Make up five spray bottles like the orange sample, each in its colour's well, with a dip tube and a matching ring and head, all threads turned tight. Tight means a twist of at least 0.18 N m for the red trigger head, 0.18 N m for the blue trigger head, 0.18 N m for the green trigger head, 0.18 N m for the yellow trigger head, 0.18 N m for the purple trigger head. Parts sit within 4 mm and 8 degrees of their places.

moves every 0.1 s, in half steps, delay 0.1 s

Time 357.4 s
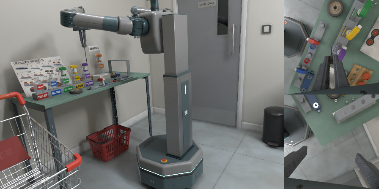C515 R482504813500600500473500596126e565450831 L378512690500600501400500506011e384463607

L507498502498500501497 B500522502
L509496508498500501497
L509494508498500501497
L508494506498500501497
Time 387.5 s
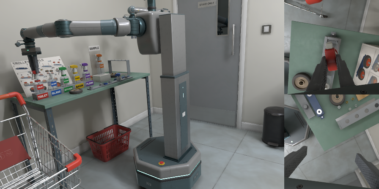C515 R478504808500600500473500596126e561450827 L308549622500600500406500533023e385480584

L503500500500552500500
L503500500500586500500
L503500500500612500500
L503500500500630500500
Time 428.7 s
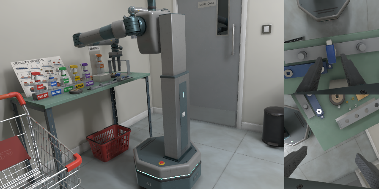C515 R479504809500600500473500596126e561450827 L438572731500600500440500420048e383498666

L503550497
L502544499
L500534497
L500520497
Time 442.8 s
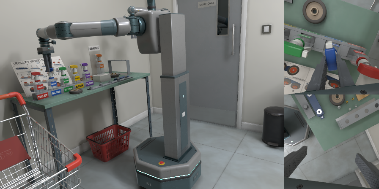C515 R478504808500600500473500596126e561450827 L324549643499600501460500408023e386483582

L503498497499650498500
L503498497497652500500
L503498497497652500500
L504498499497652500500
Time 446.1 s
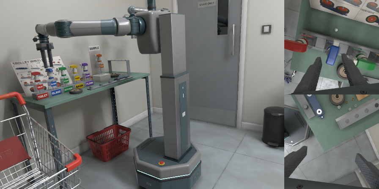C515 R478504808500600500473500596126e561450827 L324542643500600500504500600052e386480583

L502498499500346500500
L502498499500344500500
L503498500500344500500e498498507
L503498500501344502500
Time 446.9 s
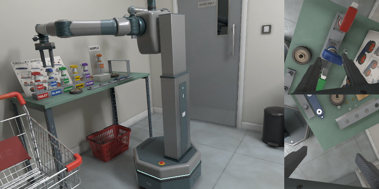C515 R478504808500600500473500596126e561450827 L324542643500600500401500489052e386480583

L502498499500344500500
L503496500500344500500
L503496500500344500500
L503496500501344502500
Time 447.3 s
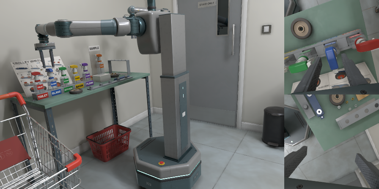C515 R478504808500600500473500596126e561450827 L324542643500600500443500418052e385480583

L503498500501344502500
L503498500500344500500e500498503
L503498500500344500500
L502498499500344500500
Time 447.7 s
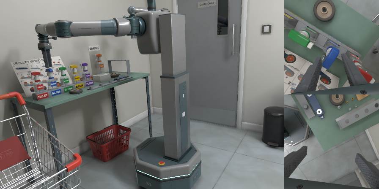C515 R478504808500600500473500596126e561450827 L325542643500600500515500401052e386480583

L503498500500344500500
L503498500500344500500e498498507
L503496500500344500500
L502498499500346500500
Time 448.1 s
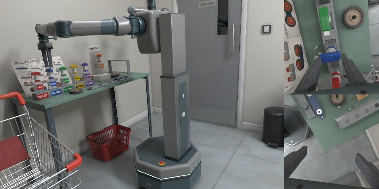C515 R478504808500600500473500596126e561449827 L324542643500600500585500447052e386480583

L503506497500360500500
L503516497500380500500
L504534499500414500500
L503546500500444500500
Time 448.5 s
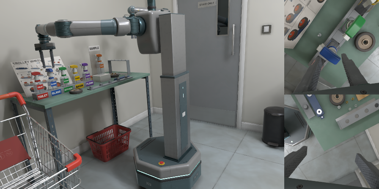C515 R478504808500600500473500596126e561450827 L324544643500600500595500530052e386481583

L503540500500470500500
L503524500500486500460
L503508500500494500460
L503500500500498500465
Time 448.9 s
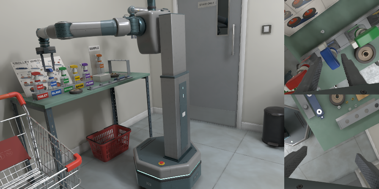C515 R478504808500600500473500596126e561450827 L325549643500600500588500547035e386483583

hold
L502498499500504500500
L502498499500526500500
L502498499500554500500e497496505
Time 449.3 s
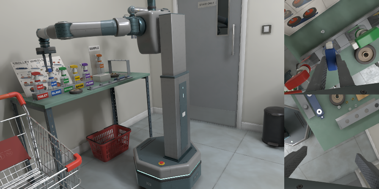C515 R478504808500600500473500596126e561450827 L325550643500600500588500547023e386483583

L503500500500590500500
L503500500500620500500
L503500500500638500500
L503500500500646500500
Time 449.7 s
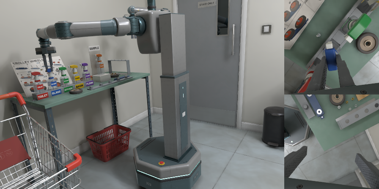C515 R478504808500600500473500596126e561449827 L324550643500600500600500499023e386482583

L503500497500650500500e495498504
L503500497500650500500
L503500497502650499500
L503500497500650500500
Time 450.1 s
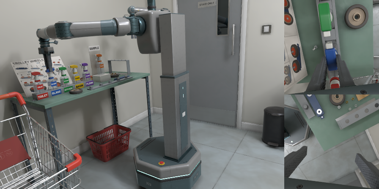C515 R478504808500600500473500596126e561449827 L324550643499600500567500426023e386482583

L503500497499652498500
L504500499499652498500
Re497500500 L504500499499652498500e495498509
L503500497499650498500
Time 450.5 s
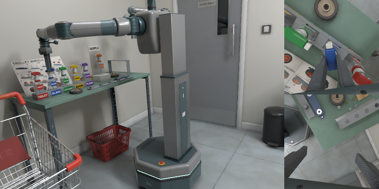C515 R478504808500600500473500596126e561449827 L324550643499600501490500401023e386483583

L503500497499650498500
L503500497497650500500
L503500497497650500500
L503500497497652500500
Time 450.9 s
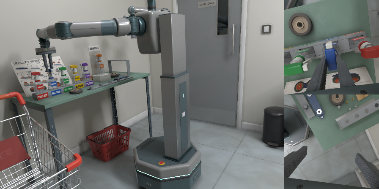C515 R478504809500600500473500596126e561449827 L324550643499600501420500440023e386483583

L503500497497652500500e495498509
L502500499497652500500
L502500499498650501500
L502500499498650501500
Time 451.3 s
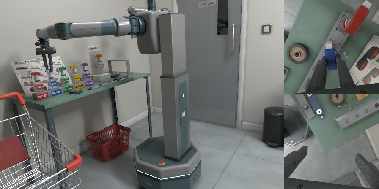C515 R478504808500600500473500596126e561449827 L324550643500600501402500520023e386482583

L502500499498650501500
L502500499498652501500
L502500499498652501500e495498507
L502500499498652501500
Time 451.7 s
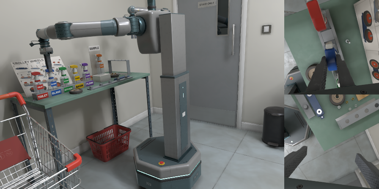C515 R478504808500600500473500596126e561449827 L324550643500600501440500580023e386483583

L502500499498650501500
L502500499498648501500
L502500499500630500500
L503500500500606500500
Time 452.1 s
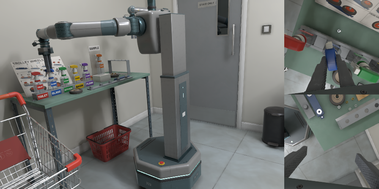C515 R478504808500600500473500596126e561449827 L324550643500600500528500596023e386483583

L503500500500568500500
hold
L503498500500514500500
hold
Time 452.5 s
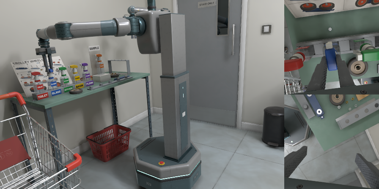C515 R478504808500600500473500596126e561449827 L324550643500600500561500580023e386483583

L503498500500502500500
hold
hold
L504498499500500500529
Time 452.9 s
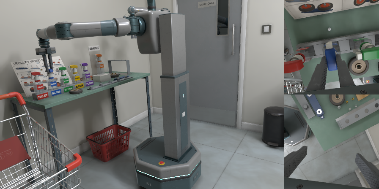C515 R478504808500600500473500596126e561449827 L324550643500600500562500578023e386483583

hold
L502498499
L502498499
L502486499500496500500
Re497500500 L503466500500488500500e498484504
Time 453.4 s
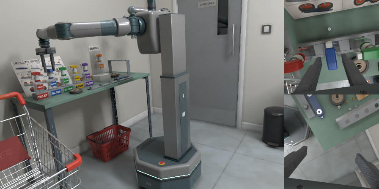C515 R478504808500600500473500596126e561449827 L324550643500600500562500578052e386483583

L503452500501468502500e498478504
L503452500501442502500
L503464500500412500500
L503480500500382500500
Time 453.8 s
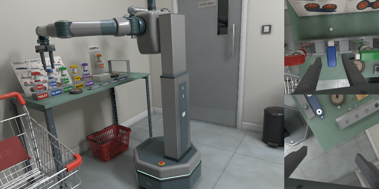C515 R478504808500600500473500596126e561449827 L324545643500600500550500586052e386480583

L503490500500362500500
L503496500500350500500
L503498500500346500500e498496507
L503498497500344500500
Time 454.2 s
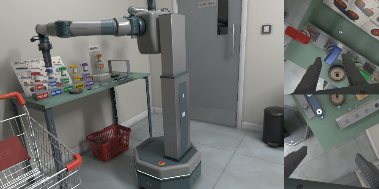C515 R478504808500600500473500596126e561449827 L324543643500600500483500599052e386480583

L502498499500344500500
L503496500501344502500
L503498500501344502500
L503498500501344502500
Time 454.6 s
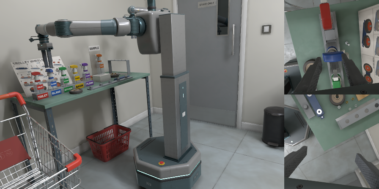C515 R478504808500600500473500596126e561449827 L324543643500600500414500551052e385480583

L502498499500344500500e496498508
L503496500500344500500
L503496500500344500500
L503498500501344502500
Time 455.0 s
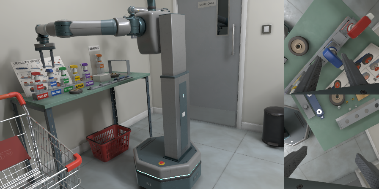C515 R478504808500600500473500596126e561449827 L324543643500600500409500458052e385480583

L504498499501344502500
L503498497500344500500e500498503
Re494506502 L503498497500344500500
L502498499500344500500
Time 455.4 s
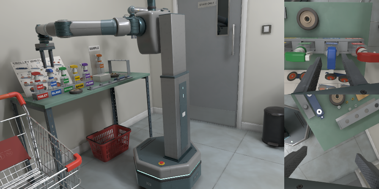C515 R478504808500600500473500596126e561449827 L324543643500600500462500407052e386480583

L503498500500344500500
L503496500500344500500e496494508
L503498500500344500500
L503498500500344500500
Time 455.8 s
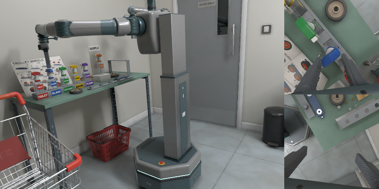C515 R478504808500600500473500596126e561450827 L324543643500600500555500417052e386479583

L503498500500344500500
L503498500500344500500
L502502499500354500500
L502510499500370500500
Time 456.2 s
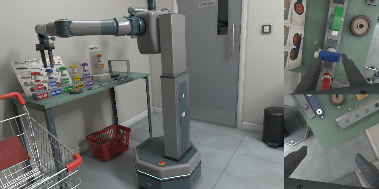C515 R478504808500600500473500596126e561450827 L325543643500600500597500477052e386480583

L503524500500396500500
L503542500500428500500
L503544500500456500500e497510505
L503530500
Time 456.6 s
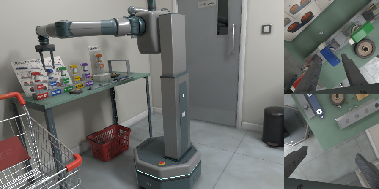C515 R478504808500600500473500596126e561450827 L324547643500600500591500542052e386482583

L503514500500492500460
L504504499500498500460
L504500499500500500462
hold
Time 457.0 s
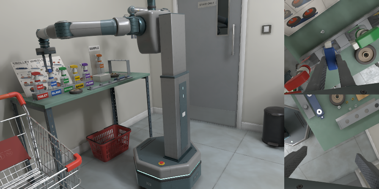C515 R478504808500600500473500596126e561449827 L324550643500600500588500547023e386482583

hold
hold
L502498499500526500500
L502498499500556500500
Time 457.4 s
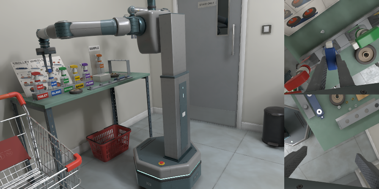C515 R478504808500600500473500596126e561449827 L325550643500600500589500545023e386482583

L503498500500596500500
L503498500500624500500
L503498500500642500500
L503498500500652500500
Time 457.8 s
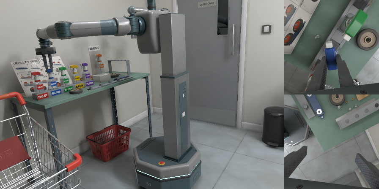C515 R478504808500600500473500596126e561449827 L324550643500600500600500497023e386482583

Re497500500 L504498499500654500500e497498505
L504500499500656500500
L504500499500656500500
L504500499499656498500
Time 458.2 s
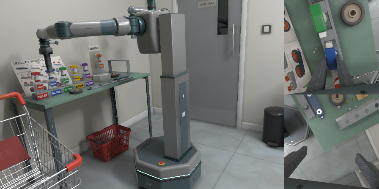C515 R478504808500600500473500596126e561449827 L324551643499600500555501416023e386482583

L504500499499656498500
L503500497499656498500
Re497500500 L503500497499656498500e495498509
L503500497499656498500
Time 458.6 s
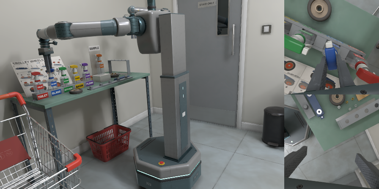C515 R478504809500600500473500596126e561449827 L324551643499600501472500404023e386483583

L504500499499656498500
L503500497497656500500
L503500497497656500500
L503500497497652500500
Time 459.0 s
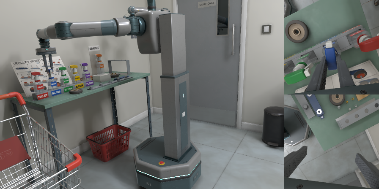C515 R478504809500600500473500596126e561449827 L324551643499600501409500459023e386483583

Re497500500 L503498497497636500500e495496509
L502498499499616498500
L502498499499586498500
L502498499500562500500
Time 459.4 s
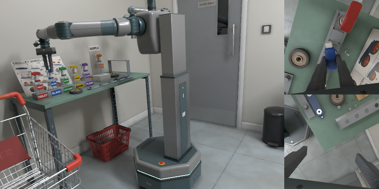C515 R478504808500600500473500596126e561449827 L324551643500600501403500525023e386482583

L504498499498546501500
L504498499498538501500
L503498497498536501500
L502498499498534501500
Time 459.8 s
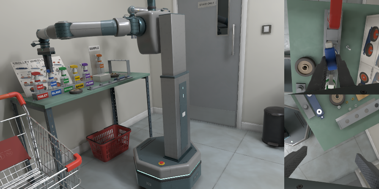C515 R478504808500600500473500596126e561449827 L325551643500600501412500547023e386482583

L502498499498536501500
L502498499498534501500
L502498499500496500500
hold
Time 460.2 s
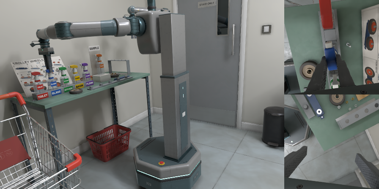C515 R478504809500600500473500596126e561449827 L324551643500600500419500558023e386483583

hold
hold
hold
L503498500500498500521
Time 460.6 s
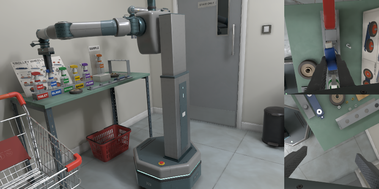C515 R478504808500600500473500596126e561449827 L324551643500600501415500553023e386483583

hold
hold
hold
L503494500
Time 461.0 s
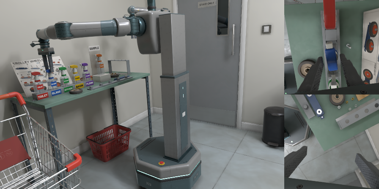C515 R478504808500600500473500596126e561449827 L324551643500600501415500553044e386483583

L503484500
L503470500
L504440499
L509412498500500500516
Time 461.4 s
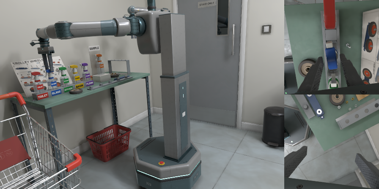C515 R478504808500600500473500596126e561449827 L324548643500600501415500553044e386482583

L522386498
L541372497500500500539
L570374494
L592386492500500500530
